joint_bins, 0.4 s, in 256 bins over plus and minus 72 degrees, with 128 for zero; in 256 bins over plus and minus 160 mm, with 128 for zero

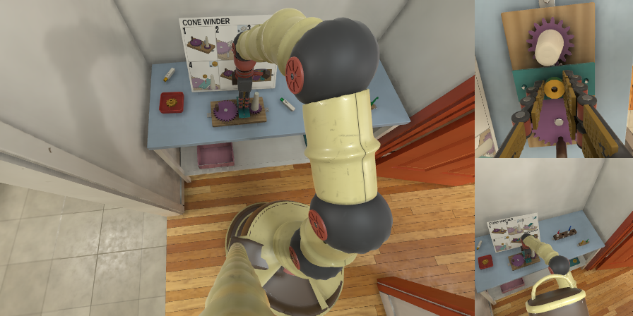R joints -30 19 27 84 0 50 -77, 561 307 76, 0 0 -100, -96 -29 0, 25. Torso joints 41. Camera 32 208 785, 35 8 -93, 23 -97 0

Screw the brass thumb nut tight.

128 128 128 128 128 128 216 0 128
